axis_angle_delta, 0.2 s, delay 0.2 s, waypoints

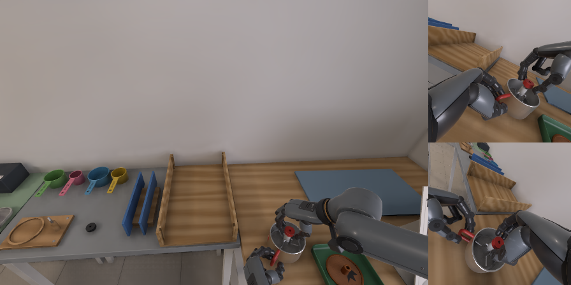R 482 -183 93, 1 0 -100, 62 79 1, 33, tips 17 22 124, 26 71 125, 6 72 125, -13 40 67. L 415 -137 44, 57 -65 -50, -75 -66 1, 18, tips 17 -30 123, 25 -64 125, 6 -64 124, -13 -40 67. Base. Camera 137 9 651, 81 8 -59, 10 -99 0

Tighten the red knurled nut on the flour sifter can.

right position: 0.0 0.0 0.0; rotation: 0.00 -0.01 1.00 20.8; thumb: 0.0 0.0 0.0; index: 0.0 -0.1 0.0; middle: 0.0 0.0 0.0; ring: 0.0 0.1 -0.1
left position: 0.0 0.0 0.1; gripper: 1.8; thumb: 0.0 0.1 0.0; index: 0.0 0.0 0.0; middle: 0.0 0.0 0.1; ring: 0.0 0.1 0.0
base: 0.0 0.0 0.0
